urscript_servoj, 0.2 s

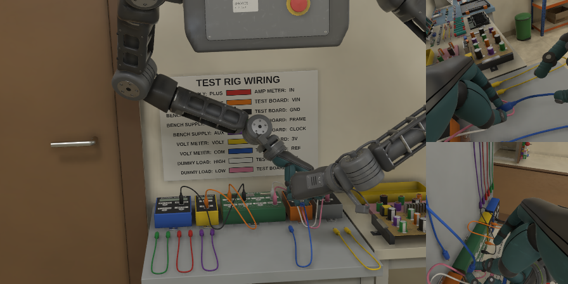R joints -9 52 -96 111 -96 -54 40, 99 -100 130, 87 0 -50, 0 100 -1, 14, tips 15 26 125, 15 67 125, 6 43 75, -10 40 66. L joints 45 15 -109 91 70 -30 -9, 178 -114 93, -35 0 -94, 0 100 0, 0, tips 15 -36 125, 16 -57 126, 7 -44 64, -10 -42 57. Torso joints 589. Base. Camera -1296 153 610, 97 -3 -23, -4 -100 -4
servoj([-0.1493, 0.9118, -1.6755, 1.9319, -1.6808, -0.9407, 0.6910]) # right
rq_move(218) # right
set_thumb([0.015, 0.026, 0.125]) # right
set_index([0.015, 0.067, 0.125]) # right
set_middle([0.006, 0.043, 0.075]) # right
set_ring([-0.010, 0.040, 0.066]) # right
servoj([0.7876, 0.2657, -1.8966, 1.5878, 1.2164, -0.5322, -0.1554]) # left
rq_move(255) # left
set_thumb([0.015, -0.036, 0.125]) # left
set_index([0.016, -0.057, 0.126]) # left
set_middle([0.007, -0.044, 0.064]) # left
set_ring([-0.010, -0.042, 0.057]) # left
set_torso([0.589])
set_base([0.000, 0.000, 0.0000])

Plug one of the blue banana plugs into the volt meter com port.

servoj([-0.1440, 0.9047, -1.6732, 1.9178, -1.6886, -0.9413, 0.7014]) # right
rq_move(219) # right
servoj([0.7816, 0.3051, -1.8804, 1.5965, 1.4420, -0.5581, -0.2928]) # left
set_thumb([0.016, -0.048, 0.121]) # left
set_index([0.018, -0.044, 0.121]) # left
set_middle([0.007, -0.045, 0.063]) # left
set_ring([-0.010, -0.043, 0.055]) # left
set_base([0.000, 0.000, 0.0003])
